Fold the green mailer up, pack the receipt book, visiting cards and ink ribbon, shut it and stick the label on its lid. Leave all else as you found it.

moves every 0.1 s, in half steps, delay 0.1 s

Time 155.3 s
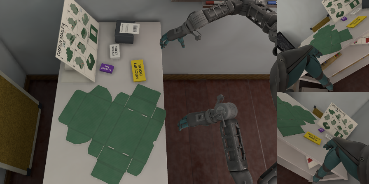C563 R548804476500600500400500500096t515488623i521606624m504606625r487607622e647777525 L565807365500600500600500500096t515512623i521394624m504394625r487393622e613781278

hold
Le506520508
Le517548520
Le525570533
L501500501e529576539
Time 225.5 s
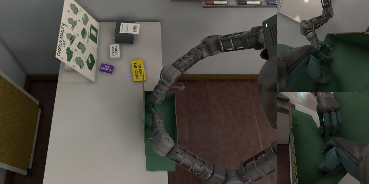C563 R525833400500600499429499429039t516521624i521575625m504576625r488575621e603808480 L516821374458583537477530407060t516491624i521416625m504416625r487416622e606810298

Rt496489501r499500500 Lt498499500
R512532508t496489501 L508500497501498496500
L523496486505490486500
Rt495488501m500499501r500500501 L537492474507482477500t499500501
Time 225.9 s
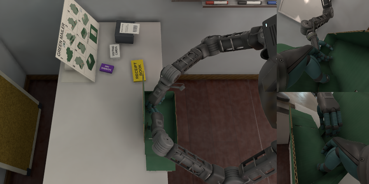C563 R525833399499600499429499429039t516520624i521574625m504575625r488575621e603808480 L516821374459583537478531407059t515489624i521416625m504416625r487416622e606810299

L545492468508476473500t499501501
Ri501502501 L542492465508476473500
Rt495488501m500499500 L539492462511476475500t500501500
Rr500500499 L536494457514476478500
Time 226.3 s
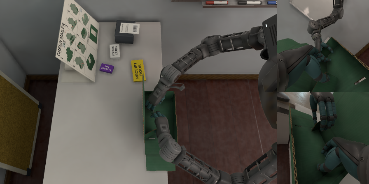C563 R525833399499600499429499429040t516520624i521575626m504574626r488575622e604808480 L524819367469588537500538408060t514491625i521416625m504416625r487416622e613812292

Ri500501500 L531496453517474481500t501500500
L527496449520472483500
Rt494488501 L524496446520472486500
L525496448519472488500
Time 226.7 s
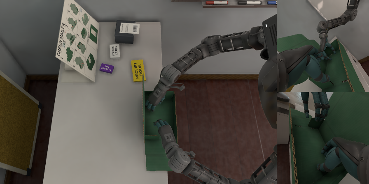C563 R525833399499600499429499429039t516520624i521575626m504574625r488574621e604808480 L529817357472586543522549415060t515491625i521416625m504416625r487416622e623814286

Rt494487500i500499500m500501500 L525496448519472488500
L527500449516470491500
L530504449515468495500
L534508453511466499500
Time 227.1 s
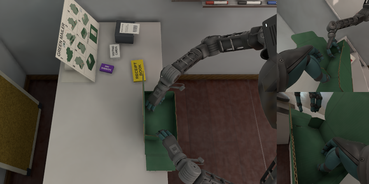C563 R525833399500600499429499429040t515519624i521575626m504574625r488575621e603808479 L534816346469583547541556428060t515491625i521416625m504416625r487416622e636816280

L537512455509466502500
Rr500500501 L542514462507466504500
L554514476504468504500
Rt495487501 L562512491501474501500
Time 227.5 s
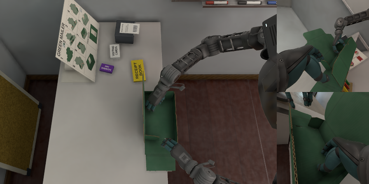C563 R525833399499600499429499429040t515519624i521575626m504574625r488575622e604808479 L540818337457579543556561444060t515491625i521416625m504416625r487416622e654817278

L545508500500484500500
Ri501499500m501500500
Rr500500499 L503502503500500500500
hold
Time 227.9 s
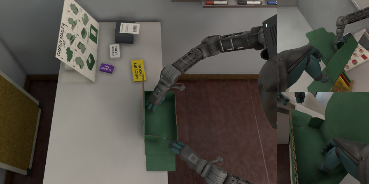C563 R525833399500600499429499429040t515520625i521575626m504575625r488575622e603808479 L546819336452579539561562450060t515491625i521416625m504416625r487416622e667818279

Rt495487500i500499500
Rm499500500r500501500 L505504518499502499500
L504504544497504497500
L495504554497510495500
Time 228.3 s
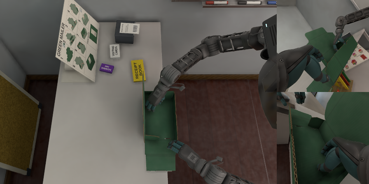C563 R525833399500600499429499429040t515519624i521574626m504575625r488574621e603808479 L546819338453579539560561449060t515491625i521416625m504416625r487416622e666818279

L478502545498514496500
Ri499499500 L462502530499520499500e426504501
Rt496488500 L450500525500526500500e412500505
L449500533499530499500e406496510
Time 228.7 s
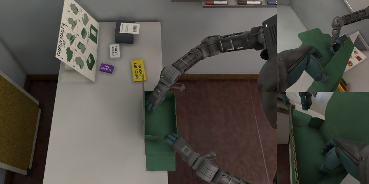C563 R525833399499600499429499429040t514519624i521574626m504575625r488575621e603808479 L541820346459581543555559441061t515492625i521416625m504416625r487416622e656819280

L453498544497532497500e402492517
Rm501500500 L466500556495532493500e406492524
L479502562494532489500t499498499
Rt497489501 L495504565491530486500t498497499
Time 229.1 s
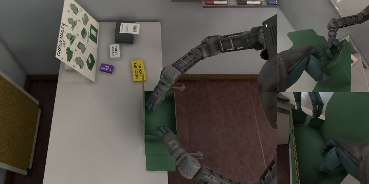C563 R525833399499600498429498429040t514519624i521574625m504574625r488575621e604809480 L532819355472583548543556429062t516492625i521416625m504416625r487416622e636818283

L507506568489530485500
Rt497490501 L521506564489530485500
L533506559491530484500
Rm499500500 L539506546491524486500
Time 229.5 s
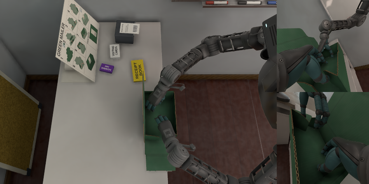C563 R525833399499600499429498429040t514519624i521574625m505574625r488575621e604809479 L533820368491588546531546417060t514491624i521416625m504416625r487416622e622815288

Rt498490501 L536506535495518490500t501498501
Rt498491501i500500499 L527504521497510495500t502498501
L516504512
Lt502499500
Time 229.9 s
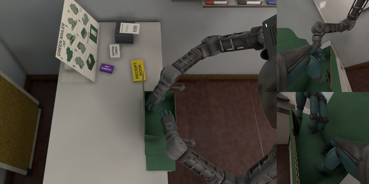C563 R525833399499600499429499429039t515520624i521574625m504574625r488575621e604809480 L539821374501590543524541412059t514490624i521416625m504416625r487416622e617814291

Lt502499500
Ri500500501 Lt502500500
Lt502500500
hold
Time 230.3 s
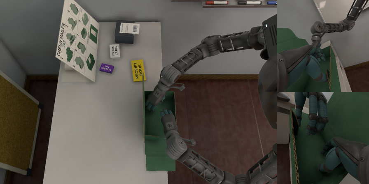C563 R525833399500600499429499429039t515520624i521574625m504574625r488575621e603808479 L539821374501590543524541412059t515489624i521416625m504416625r487416622e617814291

Lt502501500
Ri500501500m501500500
Rt497491501 L509504502t501501500
L510504504
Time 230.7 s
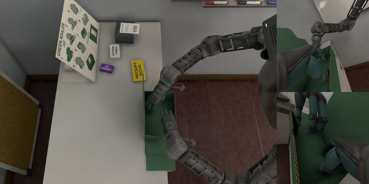C563 R525833399499600499429499429039t515520624i521574625m504574625r488575621e604808480 L539821374501590543524541412059t516490624i521416625m504416625r487416622e617814291

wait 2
Rm500500501
Lt500501500
Rm499500501 L504500501t500504500i500497500m500497500r500496500
Rt496491501i500501501 L491478486502492507500t500518499i500485500m500485500r500485500
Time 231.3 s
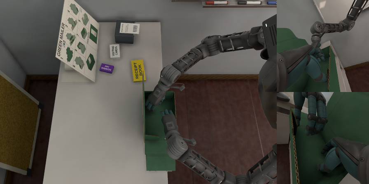C563 R525833399499600499429499429039t515520624i521574625m505574625r488575621e603808480 L540821374501590543524541412060t515490624i521416625m504416625r487416622e618814291

L474452469504482517500t501526497i500480499m500479500r501482500
L479442449505472521500t501526494
L501454439507470517500t501513496i500492499r500491499
L531474429506466511500t499499501
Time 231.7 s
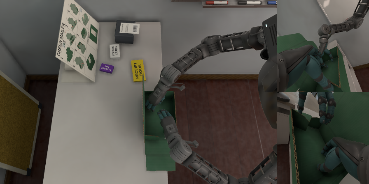C563 R525833399499600499429498429039t515520624i521574626m504574626r488575621e604809480 L535812367486589544531546417096t516518621i521396624m504395625r488397622e620813287

L554488422507464507500t499494503m500499500
Ri501501500m500501500 L566496417506464505500t499494502r500499500e627498442
L569498417507464504500t500497501e635494454
L568506421509466505500e637494472
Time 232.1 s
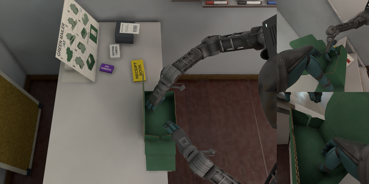C563 R525833399499600499429498429039t515520624i521574626m504574625r488575621e604809480 L544809350470585543548552429096t515514622i521394624m504394625r487393621e640813275

Ri500501500 L564518428512468505500e639498495
L555548442516474503500e633510522
Rt496490501m500501500 L546576458520480505500e622518547
L539598468522484506500e607524566
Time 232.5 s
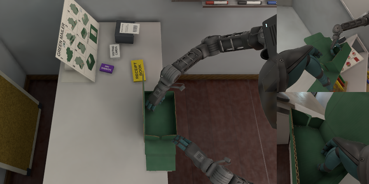C563 R525833399500600499429499429039t515520624i521574625m504574625r488575621e604808480 L555814336458580543559560446096t515512623i521394624m504394625r487393621e668813274

L537606474523486507500e591528581
L535606475523488507500e572532594
L533604478523488507500
L523598486520488507500
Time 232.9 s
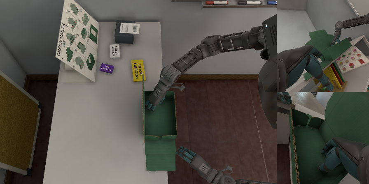C563 R525833399500600499429499429039t515520624i521575625m504575625r488575621e603808480 L561834331450570551560571462096t515512623i521394624m504394625r487393621e687819290

L512594495516490506500
L500584506512492505500e492526563
L492574512510492504500e482518532
Rt496489500 L477554514e469516510
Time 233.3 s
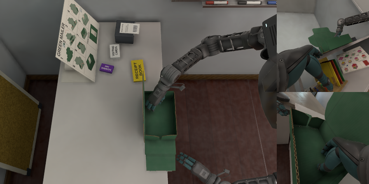C563 R525833399500600499429499429039t515520624i521575625m504575625r488575621e603808479 L562852330443561554559577475096t515512623i521394624m504394625r487393621e690825307

L462532512501498501500e457516500
L457504510500498500500
Rt496489501 L465484506e470510497
L480466504499500499500e484502491
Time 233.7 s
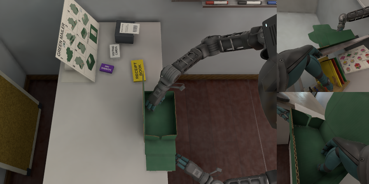C563 R525833399499600499429498429039t515520624i521574625m504574625r488575621e604809480 L554856332441560555558578478096t515512623i521394624m504394625r487393621e683828309

L493452502499502499500
L496444502494504497500
L493446499491508495500
Rt495489501 L493460499m499498499
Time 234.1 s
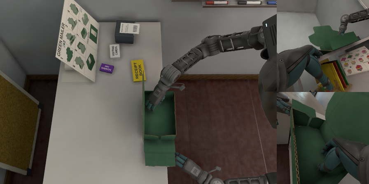C563 R525833400499600499429499429039t515520624i521575625m504575625r488575621e604808480 L551847332443562554559577475096t515512623i521394624m505395626r487393621e681827305

Rm500499500
hold
hold
Lm500499500
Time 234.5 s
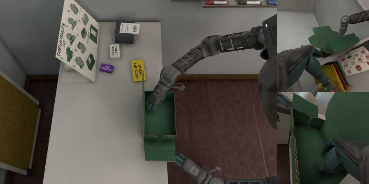C563 R525833399499600499429499429039t515520624i521575625m504574625r488575621e604808480 L550843332445563554559576472096t515512623i521394624m503394625r487393621e679826299

L500496503496504496500t500487501i500513501m501510500r500510500
Ri501500500 L486478506487510494500t500485501i500515501m501512500r500513500
L474460509481516491500t500486501i500513500m501512500r500512500
L468452512478520488500t500493501i500510500m500512500r500512500
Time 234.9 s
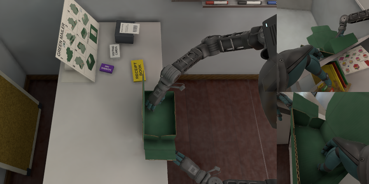C563 R525833399499600499429499429039t515521624i521575625m504574625r488575621e603808479 L548840333449567553560572466080t515501624i521408625m504404625r488404621e677825294

Ri500499500 L471454514477520487500i500506500m500506500r500505500
Rm500501500 L476456518475518489500t500498498m500505500r500505500e422456422
L481458521475518489500t500502500i500502500r500504500
Rt496489500 L484458521477518490500t501486500i500509500m500507500
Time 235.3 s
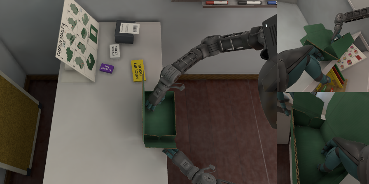C563 R525833399500600499429499429039t515520624i521574625m504574625r488575621e603808479 L542831335461579547559561447066t515495625i521416625m504413625r488412621e662817278

L486458519480520490500t502469496i499518498m500512498r500502500
L486458519481520491500t503454489i499524495m500515497
Rt497490501 L487458518483520492500t499509499i500488500m500496500
L490458518483520495500t498525503i501479502m500490502
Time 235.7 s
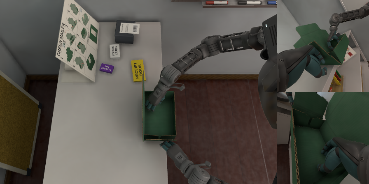C563 R525833399499600499429498429040t515519624i521574625m504574625r488575621e603809480 L538822338472588539554548431013t517460619i520437622m504427623r488415621e647810270

L494464516486518495500i501481502m500487502
L498480511i501492500m500496501
Li501495500m500501500
Lm500502500
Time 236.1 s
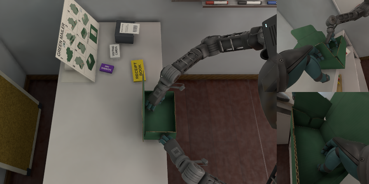C563 R525833399499600499429499429040t515519624i521574625m504574625r488575621e604809480 L536816340478591534549541423060t515490624i521416625m504414626r488415621e636806269

Rt497491501
Li500498500
hold
L499498513499508499500i500499500
Rt498491501 L491496525496514499500
Rm500499500 L485494532496520499500
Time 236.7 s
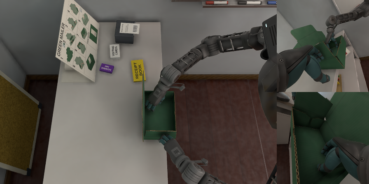C563 R525833399499600499429499429040t515520624i521574625m504575625r488575621e603809480 L536816341479591535547540422061t515491624i521414625m504416625r488415621e635806270

Ri499500501 L486496533497520497500i500499500
L488498538493522496500
L488500543488522495500i500491500
Rt499492501 L489502552486522495500i500486501
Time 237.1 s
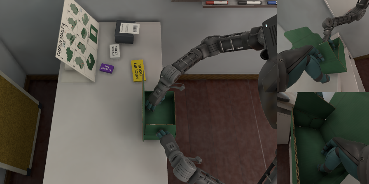C563 R525833399499600499429498429040t514519624i520573626m504574625r488575621e603809480 L533814346485593534537537415055t515491624i521425625m504416625r488415621e625806274

Rt501495501i501503500m500501500 L490504556484522497500i501483501m500498500
Ri501504500 L496514555481520507500i501481500m500498500
Rt503499501i501505500 L500524548480516520500i501485499
Rt503499501 L502530537480512528500
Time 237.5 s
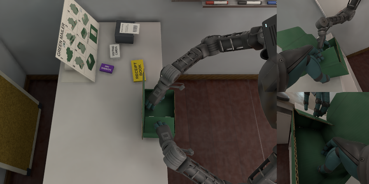C563 R525833400499600499429499429043t512515624i520572625m504574625r488575621e603809480 L530814355489596525523527407062t515491624i521413625m504416625r488415621e613804281

Rt504499501i501504501 L500532524482510532500i500503500
Rt504499501i501504501 L495534514483510534500i500509501
Rt504499501 L493534507485508532500
Rt505500501 L497524503491504522500i500505500
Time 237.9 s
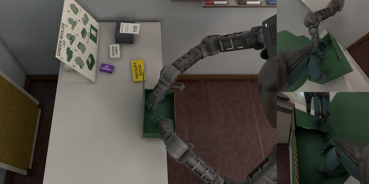C563 R525833400499600500429500429042t513517625i521574625m504575625r488575621e603808480 L528820361470594514511518402063t515491624i521411625m504415625r488415621e613805283

Rt505500501 L501512499496502510500i500503500
Rt505500501 L503504497i500503500
Rt505501500
Li499503500
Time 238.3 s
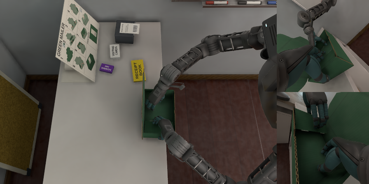C563 R525833401500600500429500429042t513517625i521574625m504575625r488575621e603808480 L526823361461591512507515401062t515491624i521414625m504415625r488415621e615806282

L503506497499500501500t500495500i499501500m500505500r500505500
Rt506502500 L497512495497502506500
Rt506502501 L492518491498502509500m500505500r500505500
Rt506503501 L491522489496502510500t500496500m501500500r500505500
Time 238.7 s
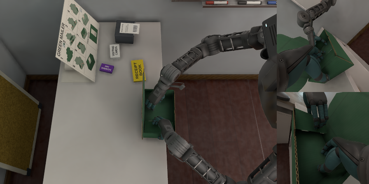C563 R525833401499600499430499429042t513517624i521574625m504575625r488575621e603808480 L526823361460591511506515401057t515488624i521414625m504418625r488419622e615806282

L491522489496502510500t500496500m500499500r500505500
L492520491495502512500t500496500r500505500
Rt506503500i499503500 L492518491496502510500t500496500r500505500
L494516492496502510500t500496500r500505500
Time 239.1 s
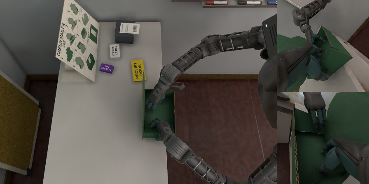C563 R525833401499600500430499429042t514518625i522575626m504575625r488575621e603808480 L523827360453588510503513401053t515483624i521414625m504418625r488425622e616807282

Rt506504500i499502500 L495514490496502507500r499500500
Rt507504500 L498512490496500504500t500496500r500499500
L498510490497498503500
L498508490497498503500t500496500
